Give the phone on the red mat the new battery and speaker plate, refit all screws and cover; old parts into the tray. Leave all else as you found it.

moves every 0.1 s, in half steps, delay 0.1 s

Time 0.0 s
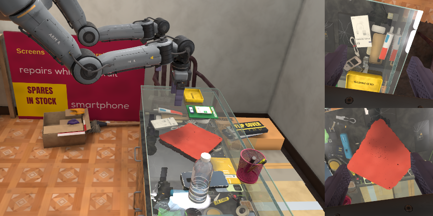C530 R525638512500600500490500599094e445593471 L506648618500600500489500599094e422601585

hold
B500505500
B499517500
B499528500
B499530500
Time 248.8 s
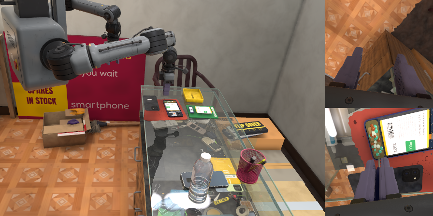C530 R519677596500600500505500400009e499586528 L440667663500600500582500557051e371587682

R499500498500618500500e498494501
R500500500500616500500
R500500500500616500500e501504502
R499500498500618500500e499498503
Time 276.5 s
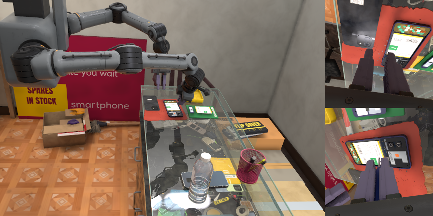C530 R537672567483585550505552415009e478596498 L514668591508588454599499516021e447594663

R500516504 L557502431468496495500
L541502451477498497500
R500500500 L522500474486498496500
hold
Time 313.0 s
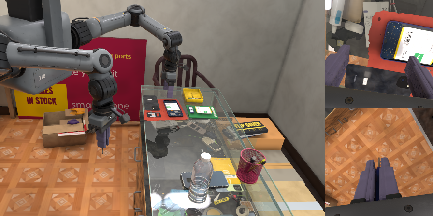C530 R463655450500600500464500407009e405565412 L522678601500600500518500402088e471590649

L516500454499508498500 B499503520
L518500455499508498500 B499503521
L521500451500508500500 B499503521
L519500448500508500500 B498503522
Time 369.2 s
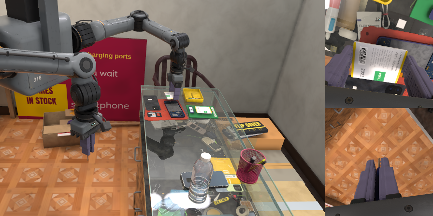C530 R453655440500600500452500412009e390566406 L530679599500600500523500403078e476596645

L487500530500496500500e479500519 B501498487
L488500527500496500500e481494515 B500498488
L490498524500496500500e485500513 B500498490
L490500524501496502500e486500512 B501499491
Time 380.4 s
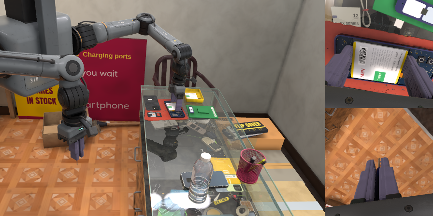C530 R445655433500600500446500416009e380566404 L533687584500600500523500403079e485596634

hold
L500500500500500500506
hold
hold
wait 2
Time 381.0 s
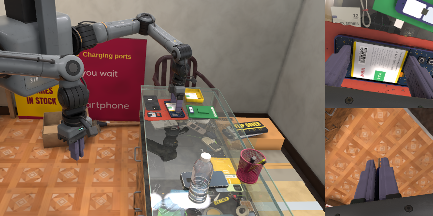C530 R445655433500600500446500416009e380566404 L533687584500600500523500403085e485596634

hold
L500496500
L500490500
L495490498
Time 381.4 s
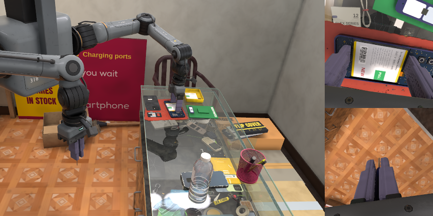C530 R445655433500600500446500416009e380566404 L533687584500600500523500403085e485596634

L486494496
L485498494
hold
hold
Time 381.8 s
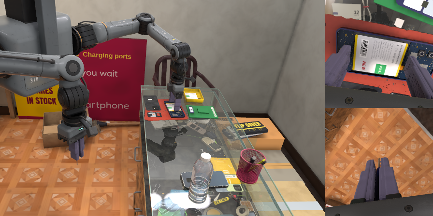C530 R445655433500600500446500416009e380566404 L531686583500600500523500403085e484596635

L500500500500500500460
L500500500500500500460
L500500500500500500460
hold
hold
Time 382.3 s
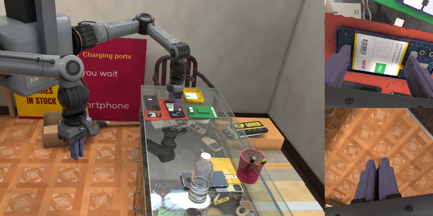C530 R445655433500600500446500416009e380566404 L531686583500600500523500403085e484596635

L500500500500500500460
L500500500500500500472
hold
hold
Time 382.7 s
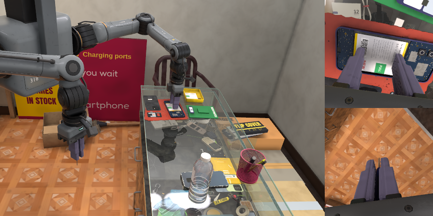C530 R445655433500600500446500416009e380566404 L531686583500600500523500403045e484596635

hold
hold
L500506500
L500512500
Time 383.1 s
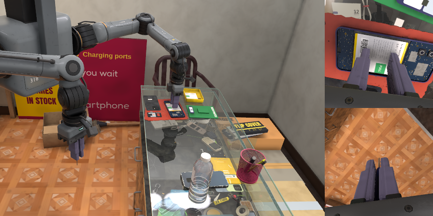C530 R445655433500600500446500416009e380566404 L531686583500600500523500403030e484596635

L500512500
L500508500
L498510501
L498514501
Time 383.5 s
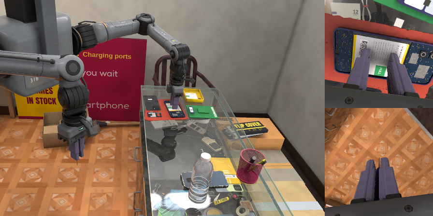C530 R445655433500600500446500416009e380566404 L531687583500600500523500403030e484597635

L498514501500500500500
hold
hold
hold
L498502501
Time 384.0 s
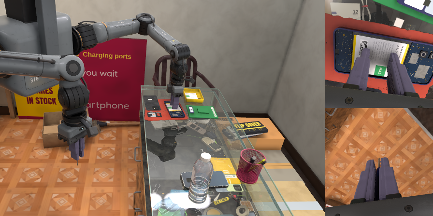C530 R446655434500600500446500416009e380566404 L531687583500600500523500403030e484597635

L498488501
L498478501
L500474500
L500484500
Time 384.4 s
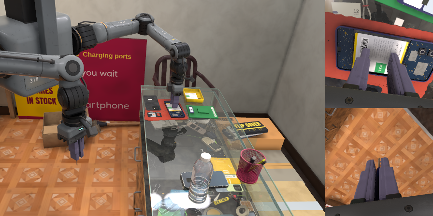C530 R445655433500600500446500416009e380566404 L531685583500600500523500403030e484597635

hold
hold
L517498497500474500503e507488492
L531496494500446500500
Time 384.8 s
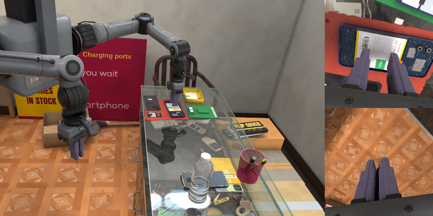C530 R445655433500600500446500416009e380566404 L531683583500600500523500403030e484596636

L541494491500430500500
L545494491500422500500
L548494491500420500500
L545494491500418500500e523494464
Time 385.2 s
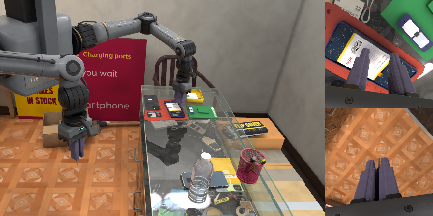C530 R445655433500600500446500416009e380566404 L539682581500600500567500426033e488594630

L545494491500418500500e521494465
L545496491500420500500e521492463
L542496493500430500500
L533496493500442500500
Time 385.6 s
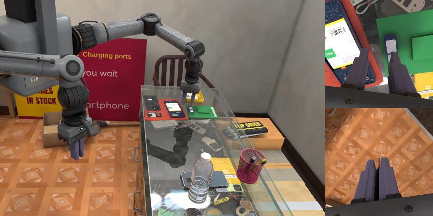C530 R445655433500600500446500416009e380566404 L549681579500600500598500480033e493593621

L519498496500466500500
hold
hold
hold
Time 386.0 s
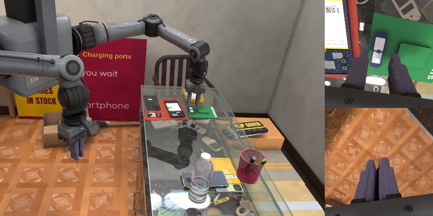C530 R445655433500600500446500416009e380566404 L554680578500600499600500508033e495593617

L499510498502500499497
L499520498502500499496
L499524498
L500520500
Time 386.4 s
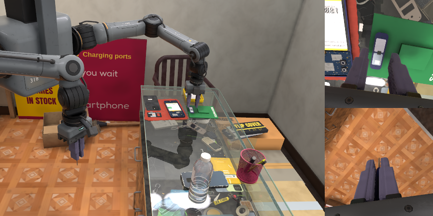C530 R445655433500600500446500416009e380566404 L554682578500600500600500507033e495594617

L500512500
hold
L500504500
L500508500
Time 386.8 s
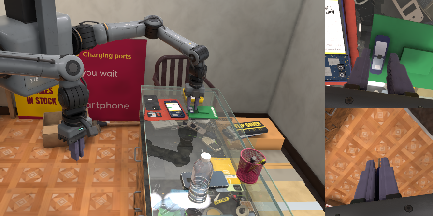C530 R445655433500600500446500416009e380566404 L554685578500600500600500507029e495595617

L500510500
L500508500
hold
hold
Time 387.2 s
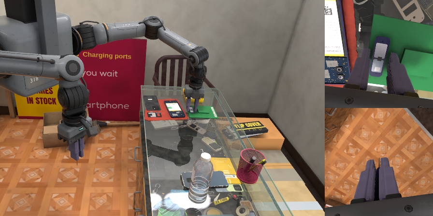C530 R445655433500600500446500416009e380566404 L554687578500600500600500507029e496596617

L500500500500500500497
L500500500500500500496
hold
hold
L500500500500500500497
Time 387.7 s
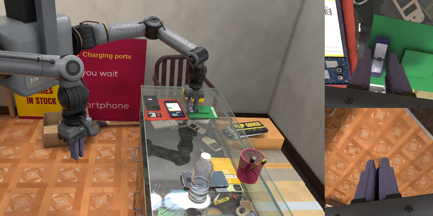C530 R445655433500600500446500416009e380566404 L554687578500600500600500507025e496596617

hold
L500500500500500500497
hold
hold
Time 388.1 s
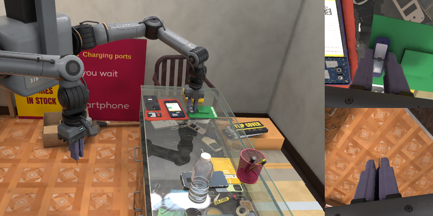C530 R445655433500600500446500416009e380566404 L554687578500600500600500507021e496596617

L500500500500500500496
L500500500500500500509
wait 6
L497488502500504500500
L491478508500514500500
L474482519500540500500
L455492530500568500500
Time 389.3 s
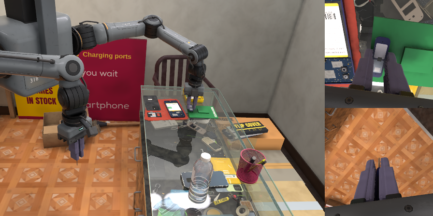C530 R445655433500600500446500416009e380566404 L552684579500600500600500498021e495595618

L446494535500582500500
L445494538500586500500e460504559
L445496538500586500500e458504556
L444496539501588502500
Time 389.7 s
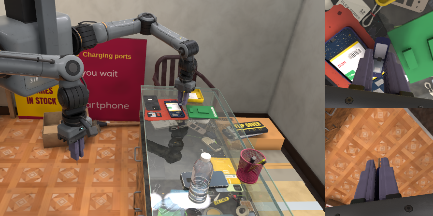C530 R445655433500600500446500416009e380566404 L540683587501600500580499440021e487595631

L443496537501588502500
L450500533501580502500
L465512524500554500500
L484520512500526500500
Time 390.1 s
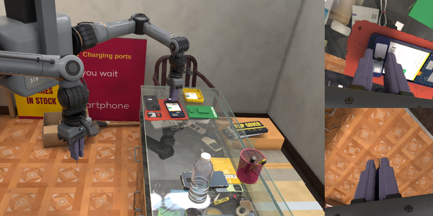C530 R445655433500600500446500416009e380566404 L530682594500600500535500406021e478599642

L493514504
L500506500500502500500
hold
L500500500
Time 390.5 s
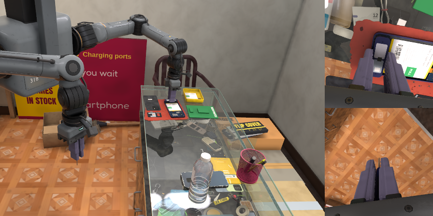C530 R445655433500600500446500416009e380566404 L528685596500600500523500403021e476601644

hold
L500504500
L500510500
hold
hold
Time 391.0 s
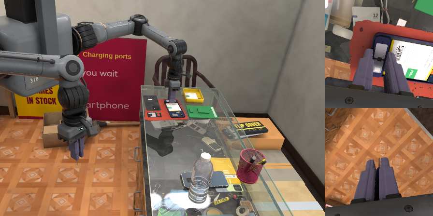C530 R445655433500600500446500416009e380566404 L527686596500600500523500403021e476601644

hold
L500502500
L500504500
hold
hold
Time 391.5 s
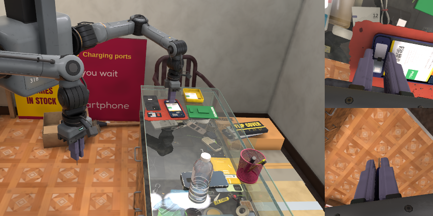C530 R445655433500600500446500416009e380566404 L528687596500600500523500403021e476601644

hold
hold
L500500500500500500510
L500500500500500500506
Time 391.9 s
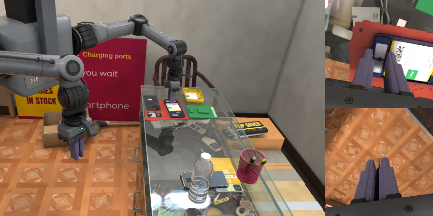C530 R445655433500600500446500416009e380566404 L528687596500600500523500403021e476601644

hold
hold
hold
hold
hold
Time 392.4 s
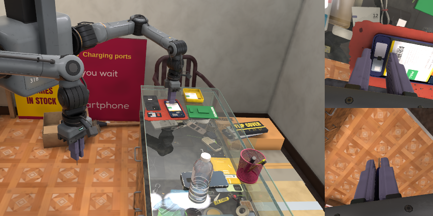C530 R445655433500600500446500416009e380566404 L528687596500600500523500403027e476601644

L500494500
L500488500
L502492499
L502500499
hold
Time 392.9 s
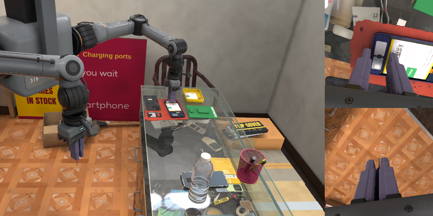C530 R445655433500600500446500416009e380566404 L528685596501600500523500403027e476601644

hold
L500500500500500500473
hold
hold
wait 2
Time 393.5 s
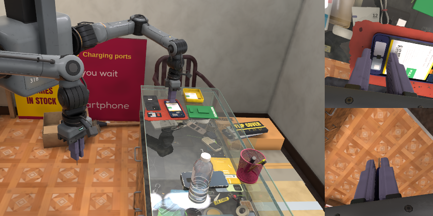C530 R445655433500600500446500416009e380566404 L528686596500600500523500403026e476601644

hold
hold
hold
L500502500
L500506500
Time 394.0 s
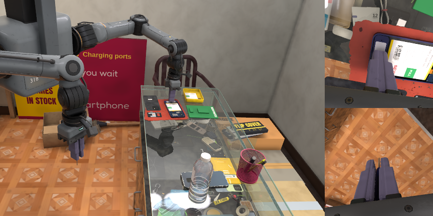C530 R445655433500600500446500416009e380566404 L528686596500600500523500403000e476601644

L500512500
L500512500
L500510500
L500512500
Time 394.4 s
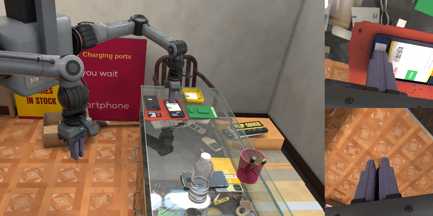C530 R445655433500600500446500416009e380566404 L528687596500600500523500403000e476601644

L500514500
hold
L500514500500500500500
hold
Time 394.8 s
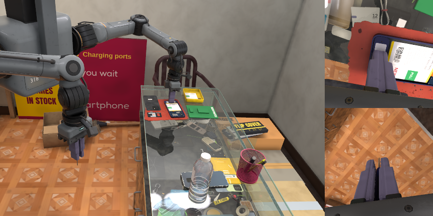C530 R445655434500600500446500416009e380566404 L528687596500600500523500403000e476601644

hold
hold
L500500500
L500488500
L500478500
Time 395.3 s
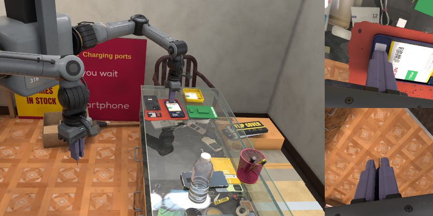C530 R445655433500600500446500416009e380566404 L528687596500600500523500403000e476601643

L500474500
L500484500
hold
hold
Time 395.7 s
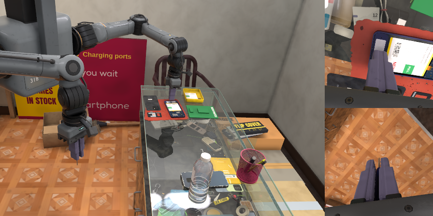C530 R445655433500600500446500416009e380566404 L528683596500600500523500403000e476601644

L489498485490480499521
L476500470479458500500
L465502458471442502500
L458500450465432504500
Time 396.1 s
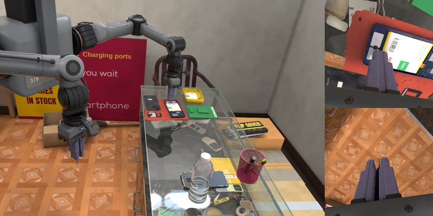C530 R446655433500600500446500416009e380566404 L526683593501600495534495406000e473603647

L456498447461428508500
L456498447458428515500
L458496446458430519500
L456496447456432525500
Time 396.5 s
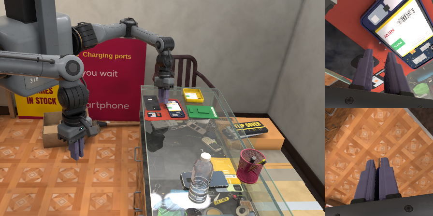C530 R445655433500600500446500416009e380566404 L516683581506594466580475445021e460611655

L456496447455434530500
L457494448456438532500
L464496456462448531500
L471496466469462527500
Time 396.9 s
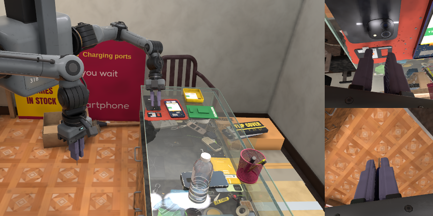C530 R445655433500600500446500416009e380566404 L506681569511581442599486499021e445618660

L485496481483480514500
hold
L502500499498500501500
hold
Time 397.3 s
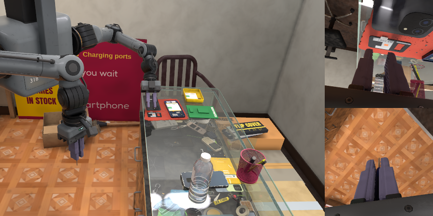C530 R445655433500600500446500416009e380566404 L502681565513573433598500518021e439622662

hold
hold
B500500501
L500502496 B500500502
L502502492500502500500 B500501503
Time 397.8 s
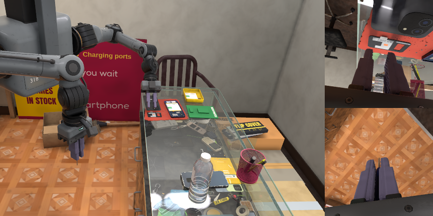C530 R445655433500600500446500416009e380566404 L502681565512573433598500518021e439622662

L503500489 B500501505
L503498489500502500500 B500501506
L500500484500504500500e518500495 B499501508
L503500480500504500500 B499501509
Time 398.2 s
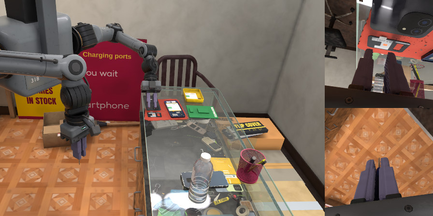C530 R447655435500600500448500415009e383566405 L503681565512573433598500518021e440621662

L504500479500504500500 B500502510
L505500476500506500500 B500502511
L506498474 B499502513
L504500470500506500500 B499502514
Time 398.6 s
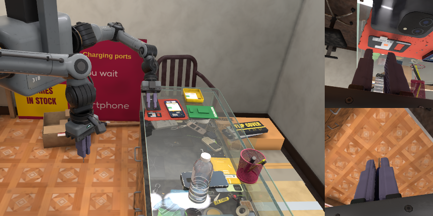C530 R450655438500600500450500413009e387566405 L503681564512573433598500517021e442619663

L503502469500506500500 B499502515
L506500467500506500500 B499502516
L505500465500508500500 B500503518
L506500462500508500500 B500503519
